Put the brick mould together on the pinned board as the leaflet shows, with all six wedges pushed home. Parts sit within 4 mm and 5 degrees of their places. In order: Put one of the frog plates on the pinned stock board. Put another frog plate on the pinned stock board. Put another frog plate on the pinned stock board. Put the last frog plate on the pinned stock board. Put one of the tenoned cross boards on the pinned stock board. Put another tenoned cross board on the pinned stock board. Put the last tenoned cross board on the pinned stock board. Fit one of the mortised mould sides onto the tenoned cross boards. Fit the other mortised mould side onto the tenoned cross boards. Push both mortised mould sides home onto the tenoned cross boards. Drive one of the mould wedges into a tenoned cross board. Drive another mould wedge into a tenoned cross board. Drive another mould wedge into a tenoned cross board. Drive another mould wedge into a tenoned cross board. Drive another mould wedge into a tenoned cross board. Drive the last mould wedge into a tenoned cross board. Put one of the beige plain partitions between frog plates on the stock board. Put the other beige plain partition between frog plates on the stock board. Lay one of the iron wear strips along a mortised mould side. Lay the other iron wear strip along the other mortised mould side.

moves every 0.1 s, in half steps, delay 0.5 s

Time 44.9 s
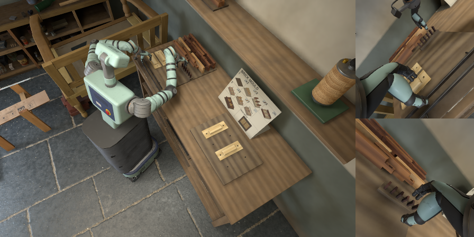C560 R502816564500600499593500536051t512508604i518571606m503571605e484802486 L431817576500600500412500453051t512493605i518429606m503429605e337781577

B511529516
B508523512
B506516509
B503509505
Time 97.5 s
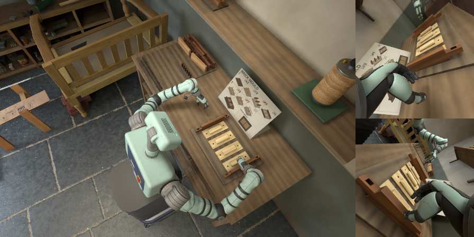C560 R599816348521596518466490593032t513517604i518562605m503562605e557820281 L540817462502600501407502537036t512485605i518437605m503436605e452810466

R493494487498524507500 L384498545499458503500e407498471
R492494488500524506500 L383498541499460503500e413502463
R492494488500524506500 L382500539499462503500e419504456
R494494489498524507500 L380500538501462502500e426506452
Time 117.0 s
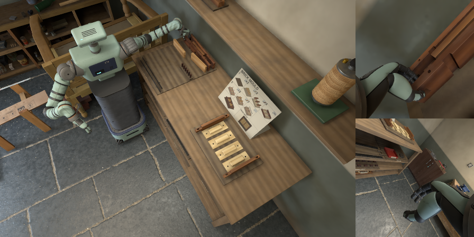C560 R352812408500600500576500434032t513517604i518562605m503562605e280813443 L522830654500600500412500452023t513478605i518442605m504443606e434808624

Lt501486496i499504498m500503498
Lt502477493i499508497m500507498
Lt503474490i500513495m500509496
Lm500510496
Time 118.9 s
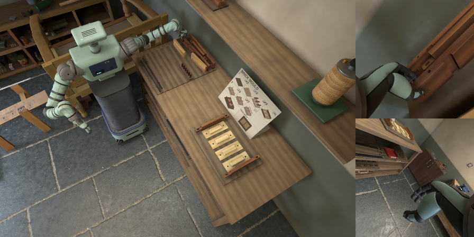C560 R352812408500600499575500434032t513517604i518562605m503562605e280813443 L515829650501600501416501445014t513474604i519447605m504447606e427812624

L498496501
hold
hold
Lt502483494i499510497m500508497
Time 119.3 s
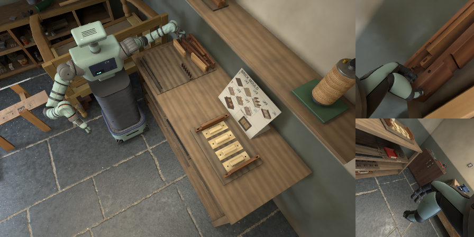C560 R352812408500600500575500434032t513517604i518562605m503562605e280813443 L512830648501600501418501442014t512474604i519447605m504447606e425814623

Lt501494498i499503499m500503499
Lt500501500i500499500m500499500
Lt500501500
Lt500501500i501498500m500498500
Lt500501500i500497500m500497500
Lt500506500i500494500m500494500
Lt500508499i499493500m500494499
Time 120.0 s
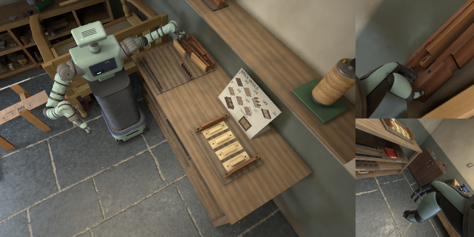C560 R352812408500600500576500434032t513517604i518562605m503562605e280813443 L512830648501600500418501442017t512476605i518447605m504446606e425814623

Lt500506500i499496501
Li499498500m500498500
Lt501500500
hold
hold
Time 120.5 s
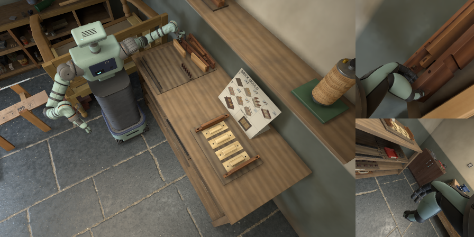C560 R352812408500600500576500434032t513517604i518562605m503562605e280813443 L512830648501600500418501442025t512479605i519442605m504441606e425814623

hold
L498494501
L497472503
L499448504
L513442508504504492500
L531450515508506487500
L548478521510508481500
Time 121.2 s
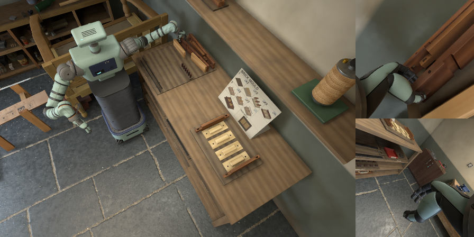C560 R352812408500600500576500434032t513517604i518562605m503562605e280813443 L512830648501600500418501442032t513483604i518439605m504438606e425814623

L557506524513510476500
L557516524515512476500
L550516523514510480500
L540512518511508483500
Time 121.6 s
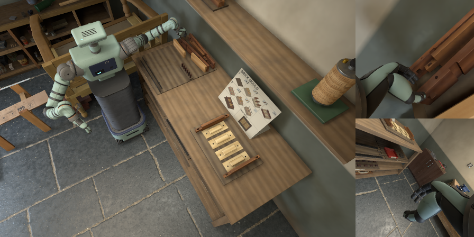C560 R352812408500600500576500434032t513517604i518562605m503562605e280813443 L515820650504600502417505444032t513483604i518439605m504438606e428809625

L527508512508506487500
L513504506
L503500503
hold
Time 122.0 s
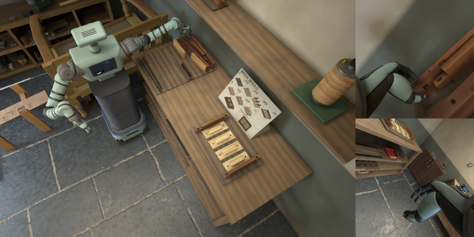C560 R352812408500600500576500434032t513517604i518562605m503562605e280813443 L528821655520597511415523452032t513483604i518439605m504438606e433811623

hold
hold
L503514503499500498500
L506532506
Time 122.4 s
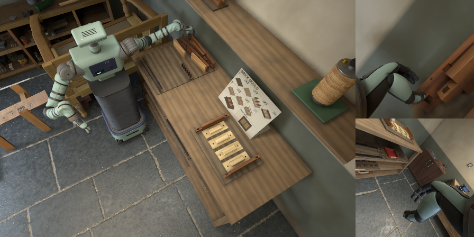C560 R352812408500600500576500434032t513517604i518562605m503562605e280813443 L533823657527595514416531456032t513483604i518439605m504438606e435812622

L508532506
L506526506
L501512504
L498502501
hold
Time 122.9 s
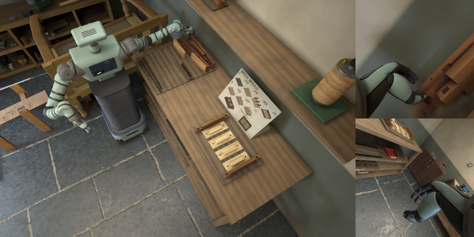C560 R352812408500600500576500434032t513517604i518562605m503562605e280813443 L534826657528595514416531456032t513483604i518439605m504438606e435813621

L498496501
Lt500498500i500502500m500503500
Lt500495500i500504500m500506500
Li500504500
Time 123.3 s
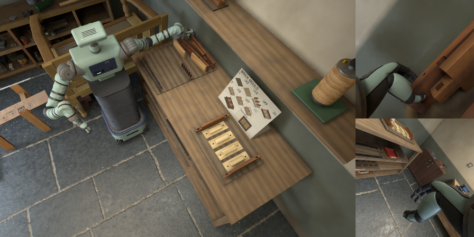C560 R352812408500600500576500434032t513517604i518562605m503562605e280813443 L535831658528595514416531456032t513483604i518439605m504438606e436814620

Li500504500m500506499
Lt500501500i500504500m500506500
Li500504500m500505500
Li500504500m500505500
Li500504500m500506500
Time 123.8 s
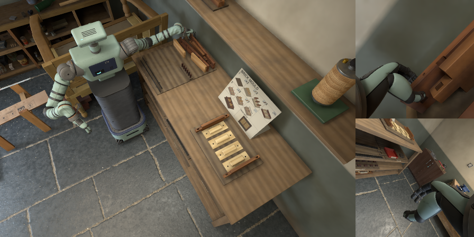C560 R352812408500600500576500434032t513517604i518562605m503562605e280813443 L535831658528595514416531456025t513480604i517442605m504443606e436814620

Li500504500m500500499
Li500504500
Li500505500m500499499
Lt500498500i500501500m500501500
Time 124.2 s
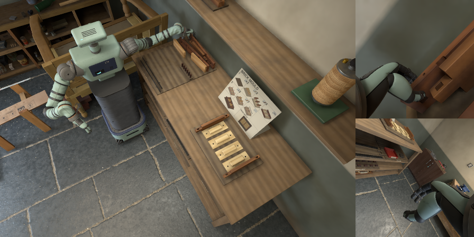C560 R352812408500600500576500434032t513517604i518562605m503562605e280813443 L535831658528595514416531456021t513481604i517446605m504448606e436814620

Lt500489498i500505498m500504499
Lt501480495i500510496m500507498
Lt502476493i499514494m500508497
hold
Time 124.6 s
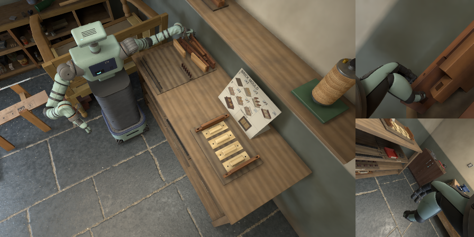C560 R352812408500600500576500434032t513517604i518562605m503562605e280813443 L535831658528595514416531456020t513482604i518450606m504449605e436814620

Lt502477492i499516493m500509496
hold
hold
L506492504500502500500
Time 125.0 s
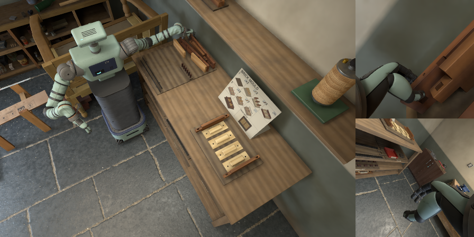C560 R352812408500600500576500434032t513517604i518562605m503562605e280813443 L535831658528595514416531456016t513479604i518450605m503450605e436814620

L514490510500506500500
L521490512500508500500
L521492512500508500500
L516496509499506498500
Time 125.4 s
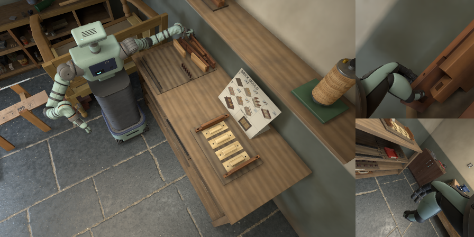C560 R352812408500600500576500434032t513517604i518562605m503562605e280813443 L535831658528595514416531456015t513478604i519451605m503451605e436814620

L511500507501504497500
L504500505
hold
hold
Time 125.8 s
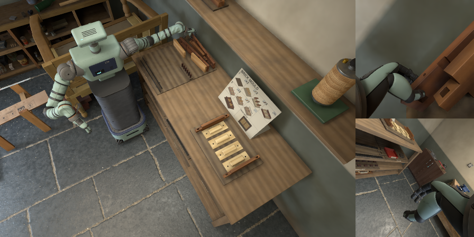C560 R352812408500600499576500434032t513517604i518562605m503562605e280813443 L540830660528595513414531460015t513479604i519452605m503451605e440810621

hold
hold
hold
hold
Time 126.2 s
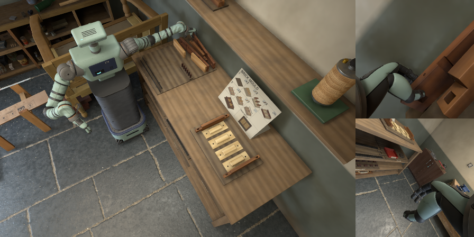C560 R352812408500600500576500434032t513517604i518562605m503562605e280813443 L542831661529595513413532462015t513479604i519452605m503451605e442809620

hold
L498500501
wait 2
L499496503499500503500
L499494503498500505500
L499494503496500508500
L499494503495500510500
L498494501495500510500
L497494499495500510500
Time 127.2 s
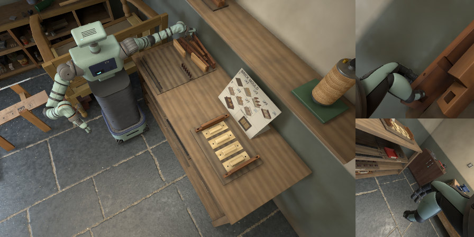C560 R352812408500600500576500434032t513517604i518562605m503562605e280813443 L542831661529595512413531462015t513479604i519452605m503451605e442809621

L497496499
L498498501
L496498501
hold
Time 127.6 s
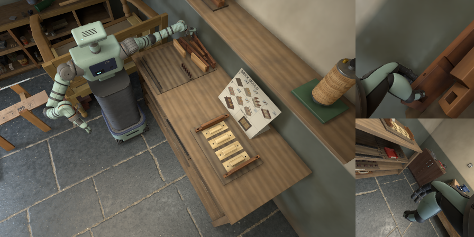C560 R352812408500600499576500434032t513517604i518562605m503562605e280813443 L542831661522597510411524461015t513479604i520452605m503451605e445805621

hold
hold
hold
Lt501488497i498508497m501504498
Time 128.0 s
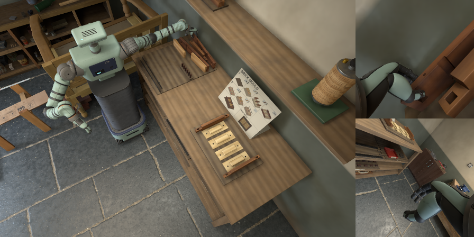C560 R352812408500600500576500434032t513517604i518562605m503562605e280813443 L542831661519598508411520460015t513479604i519452605m503451605e446804621

Lt500499500i500500501m500501500
Lt500501500i500499500m500499500
Lt500501500i501498500m500498500
Lt500501500i500498500m500497500
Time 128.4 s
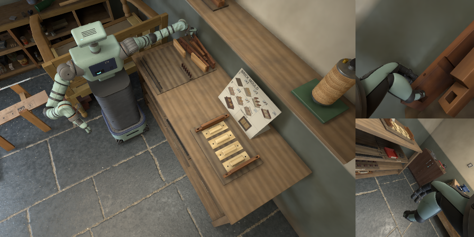C560 R352812408500600500576500434032t513517604i518562605m503562605e280813443 L541831661519598508411520460015t513479604i519452605m503451605e446804621

Lt500502500i500497500m500497500
Lt500504500i500492500m500492500
Lt500503500i499492500m500492500
Lt499500500
Lt500497500
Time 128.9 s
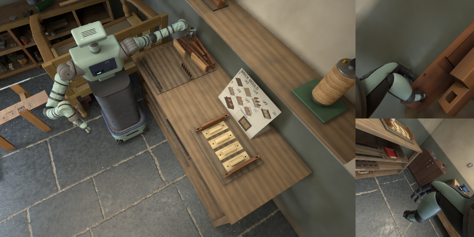C560 R352812408500600500576500434032t513517604i518562605m503562605e280813443 L541831661519598508410520460019t513482605i520450605m503450605e446804621

Li499499500m501499500
hold
hold
Lt500499500
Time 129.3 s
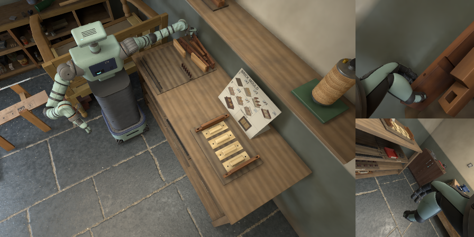C560 R352812408500600500576500434032t513517604i518562605m503562605e280813443 L541831661519598508411520460030t513485605i519443605m503442605e446804621

L496492499
L493486498t500498500
L492468496t500499500
L495446493
L501448468500498500500e504496501
L508472427499496503500
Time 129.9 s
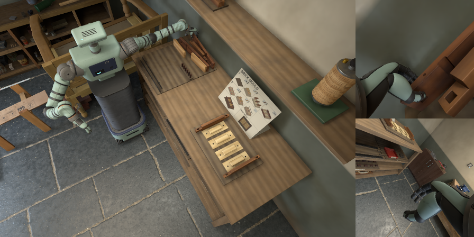C560 R352812408500600500576500434032t513517604i518562605m503562605e280813443 L541831661519598508410520460029t513482605i518441605m504440605e445804621

L512490400498494505500
L513498394498494505500
L512500396498494505500
L511500405497494503500
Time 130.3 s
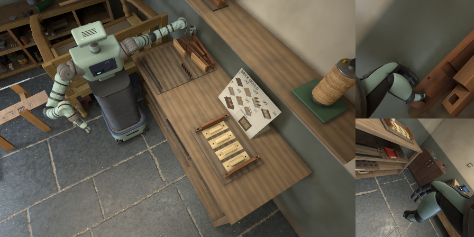C560 R352812408500600499576500434032t513517604i518562605m503562605e280813443 L541823659519598508411520460028t513481605i518441605m504440605e445803622

L510500420497496503500
L508500438497498503500
L504498463
L499496485
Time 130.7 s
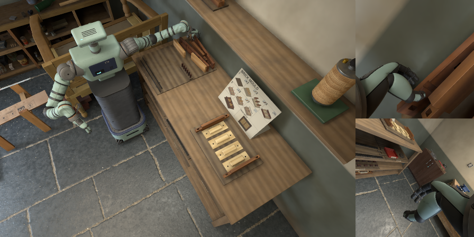C560 R352812408500600500575500434032t513517604i518562605m503562605e280813443 L544822638515598508412517456028t513481605i518441605m504440605e447808618

hold
hold
hold
hold
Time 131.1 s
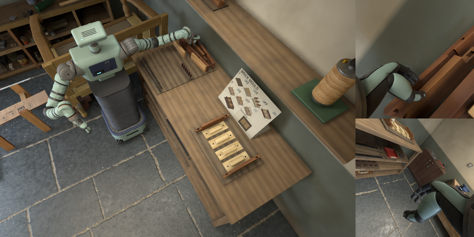C560 R352812408500600500576500434032t513517604i518562605m503562605e280813443 L546823622513599507413515453028t513481605i518441605m504440605e451810614

L498508501
L499518503501500502500
L499518503
L499512503
L496510501
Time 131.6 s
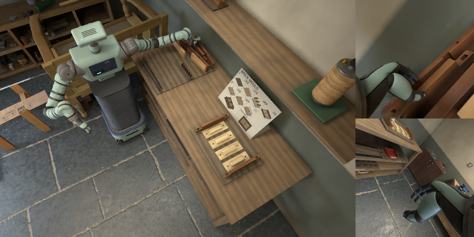C560 R352812408500600499575500434032t513517604i518562605m503562605e280813443 L546823621513599507413514453028t513481605i518441605m504440605e451810614

L498508501
L498508501
L498506501
L498502501
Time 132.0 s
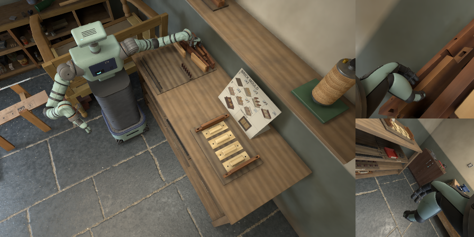C560 R352812408500600500575500434032t513517604i518562605m503562605e280813443 L546827621512599507413514453028t513481605i518441605m504440605e451812613

hold
hold
Lt500497500i500503500m500502501
Lt500494500i500505500m500504501
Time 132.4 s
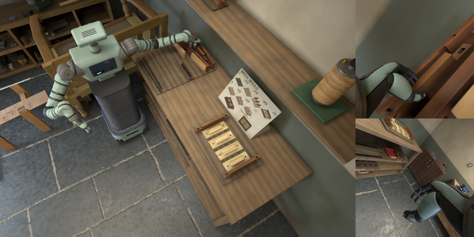C560 R352812408500600500576500434032t513517604i518562605m503562605e280813443 L546829621512599507413514453028t513481605i518441605m504440605e450813613

Li500505500m500504500
Lt499495500i500506500m500505500
Lt499495500i500506500m500506500
Lt499500500i500501500
Lt501494498i500504499m500501499
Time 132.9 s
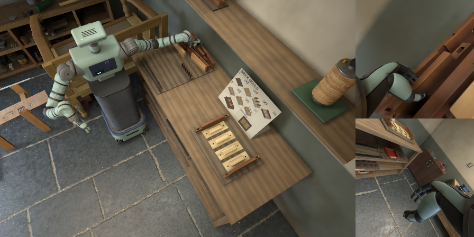C560 R352812408500600500576500434032t513517604i518562605m503562605e280813443 L546829621512599507413514453025t513480605i518442605m504442605e450813613

Lt501487496i499507497m500502498
Lt502482494i499510496m500503497
Lt501484495
Li500510497m500505498
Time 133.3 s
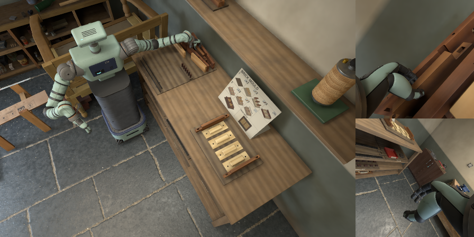C560 R352812408500600500576500434032t513517604i518562605m503562605e280813443 L546830621512599507413514453017t513476605i518447606m504446606e450813613

hold
hold
hold
hold
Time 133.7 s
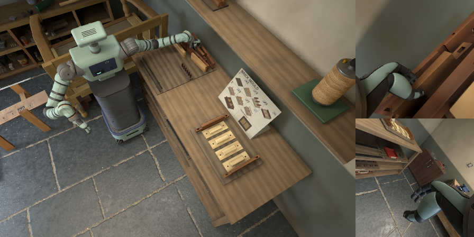C560 R352812408500600500576500434032t513517604i518562605m503562605e280813443 L546830621512599507413514453015t513475604i517447605m504446605e450813613

L497494499
hold
hold
hold
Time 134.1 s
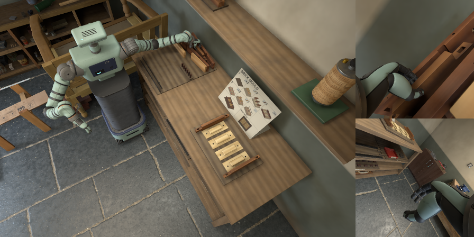C560 R352812408500600499576500434032t513517604i518562605m503562605e280813443 L546830621512599507413514453015t513475604i518447605m504446605e450813613

L496476499
L494454500
L496438499
L496428501
L496424501
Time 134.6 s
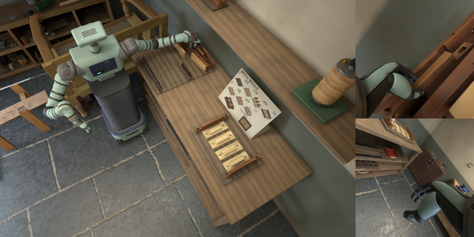C560 R352812408500600499576500434032t513517604i518562605m503562605e280813443 L546830621512599507413514453015t513475604i518447605m504446605e450813613

L496426501
L498434501t503484495
L498446501
L498468501
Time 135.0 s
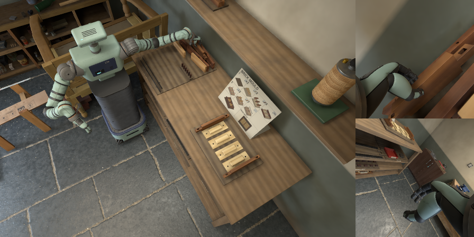C560 R352812408500600499575500434032t513517604i518562605m503562605e280813443 L546818621512599507413514453015t513475604i518447605m504446605e453809614

hold
hold
hold
hold
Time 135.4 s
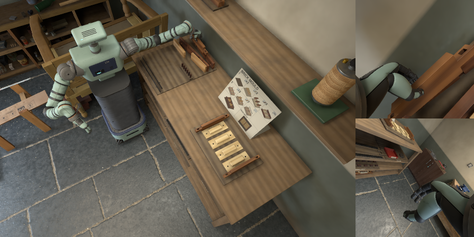C560 R352812408500600499575500434032t513517604i518562605m503562605e280813443 L546805621512599507413514453015t513475604i518447605m504446605e457802615

L498494469500512500500
L498496435500526500500
L498496411498538501500
L499496394498544501500
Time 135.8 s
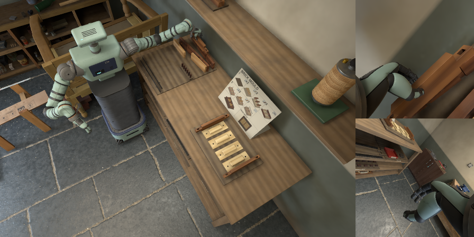C560 R352812408500600499576500434032t513517604i518562605m503562605e280813443 L546804621512599507413514453015t513475604i518447605m504446605e457802615

L500496386499548503500
L501496383499550503500
L501496383498548501500
L501496383496548501500
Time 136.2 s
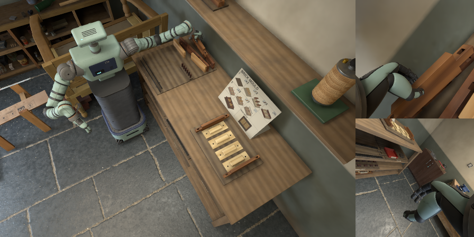C560 R352812408500600499575500434032t513517604i518562605m503562605e280813443 L546804608512599505406513469015t514475604i518447605m504447605e458803613

L501496383496550501500e534498465
L499496384499550503500e537496460
L501496383499550503500
L501496383496548501500
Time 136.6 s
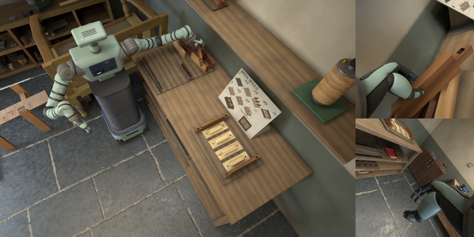C560 R352812408500600499575500434032t513517604i518562605m503562605e280813443 L547805583512599501401512504015t514475604i518447605m504447605e462803609

L501496383496548501500
L501494383498550501500e542486439
L500494386498548501500e542486432
L499494390496546501500t501484495i499511497e539486429
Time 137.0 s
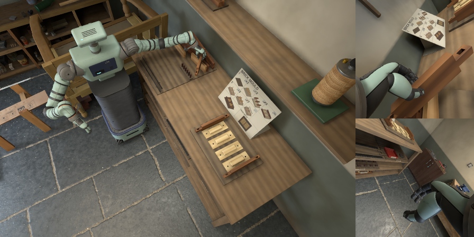C560 R352812408500600499575500434032t513517604i518562605m503562605e280813443 L548805557509600496409510540015t514475604i518447605m504447605e470802601

L500496403496542501500
L500494415498536501500
L500494434498528501500
L498494452497520499500
